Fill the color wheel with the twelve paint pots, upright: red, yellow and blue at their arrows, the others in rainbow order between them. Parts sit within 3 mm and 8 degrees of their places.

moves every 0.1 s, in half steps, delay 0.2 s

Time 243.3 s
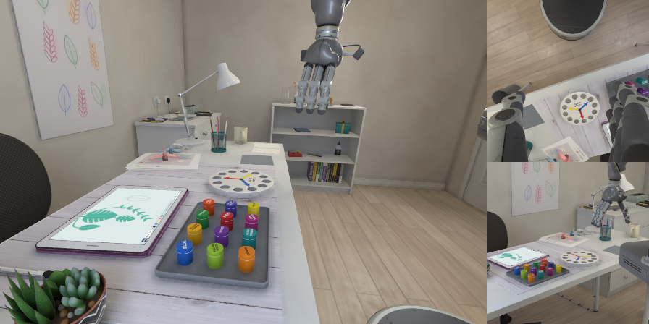C517 R555508435500600500451500413152t500408676i530590678m500590678r470590678e628388393

hold
B505500500
B518500500
B531500500
B536500500
B529500500
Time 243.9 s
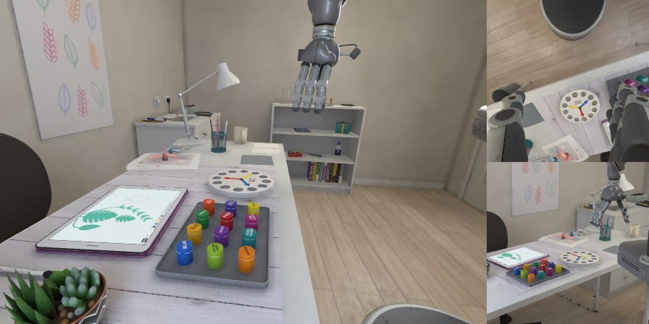C517 R551508437499600500451500413152t500408676i530590678m500590678r470590678e625387394

B514500500
hold
hold
hold
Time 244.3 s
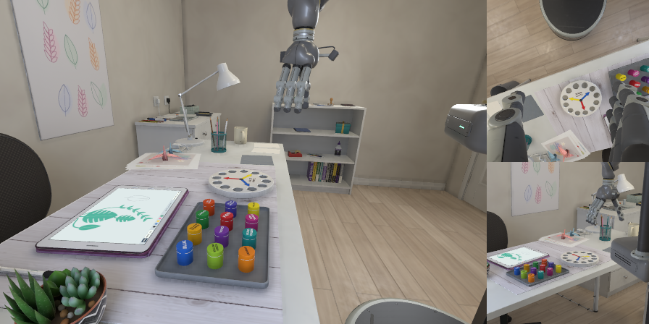C517 R541508443500600500451500413152t500408676i530590678m500590678r470590678e614388400

hold
hold
hold
Ri500502499r500502499
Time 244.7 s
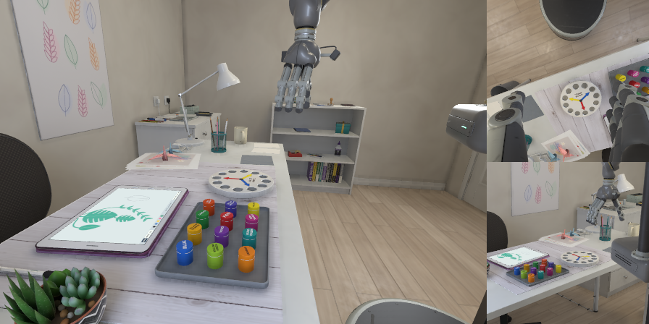C517 R542508443500600500451500413152t500408676i530590678m500590678r470590678e615388400

Ri500510495r500510495
Ri500520490r500520490
Ri500523487r500523487
Ri500525484r500525484
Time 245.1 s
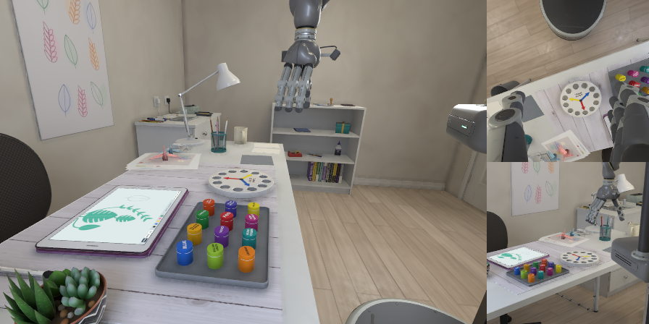C517 R542508443500600500451500413152t500408676i530595676m500590678r470595676e615388400

Ri500516489r500516489
Ri500511492r500511492
hold
hold
